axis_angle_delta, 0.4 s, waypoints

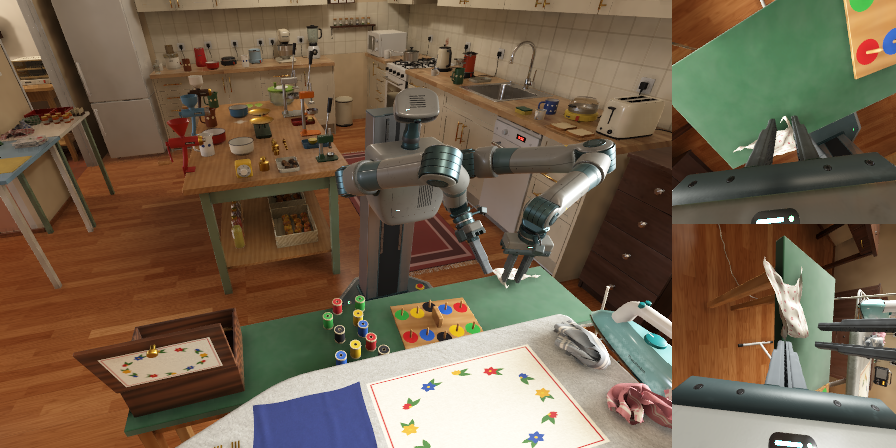R 447 129 818, 71 17 -69, 71 -14 69, 2. L 534 148 850, -11 -1 -99, -35 -94 5, 29. Base. Camera 1242 -607 1633, -82 21 -54, 27 96 -3

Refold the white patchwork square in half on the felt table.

right position: 0.0 0.0 0.0; rotation: 0.76 0.47 -0.45 0.2; gripper: 0.1
left position: -0.2 0.0 -2.0; rotation: 0.07 -0.18 0.98 19.5
base: 0.0 0.0 0.0
